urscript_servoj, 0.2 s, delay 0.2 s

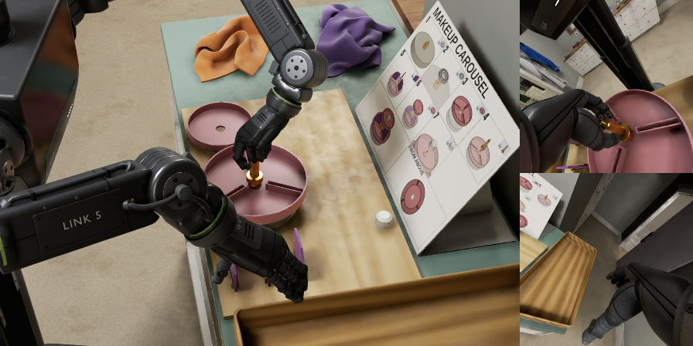R joints -4 118 16 121 95 -55 44, 463 -320 377, 0 0 -100, 100 0 0, 81, tips 13 -10 103, 18 89 104, 3 90 105, -11 90 102, -24 88 86. L joints 99 41 -125 96 135 -68 -109, 417 162 124, 0 1 -100, 79 61 1, 25, tips 13 -20 105, 20 -57 105, 5 -59 105, -9 -34 52, -18 -33 47. Torso joints 831. Base. Camera 516 -969 1205, -6 71 -70, 100 8 0
servoj([-0.0716, 2.0626, 0.2760, 2.1169, 1.6571, -0.9620, 0.7631]) # right
rq_move(0) # right
set_thumb([0.013, -0.010, 0.103]) # right
set_index([0.018, 0.089, 0.104]) # right
set_middle([0.003, 0.090, 0.105]) # right
set_ring([-0.011, 0.090, 0.102]) # right
set_little([-0.024, 0.088, 0.086]) # right
servoj([1.7291, 0.7103, -2.1812, 1.6698, 2.3534, -1.1793, -1.9041]) # left
rq_move(175) # left
set_thumb([0.013, -0.020, 0.105]) # left
set_index([0.020, -0.057, 0.105]) # left
set_middle([0.005, -0.059, 0.105]) # left
set_ring([-0.009, -0.034, 0.052]) # left
set_little([-0.018, -0.033, 0.047]) # left
set_torso([0.831])
set_base([0.000, 0.000, 0.0000])

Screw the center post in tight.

servoj([-0.0737, 2.0646, 0.2771, 2.1149, 1.6580, -0.9611, 0.7624]) # right
servoj([1.7667, 1.0113, -2.2170, 1.9948, 2.0262, -0.5918, -0.9086]) # left
rq_move(179) # left
set_thumb([0.013, -0.021, 0.105]) # left
set_middle([0.005, -0.058, 0.105]) # left
set_ring([-0.009, -0.034, 0.055]) # left
set_little([-0.019, -0.034, 0.049]) # left
set_base([0.000, 0.000, -0.0002])
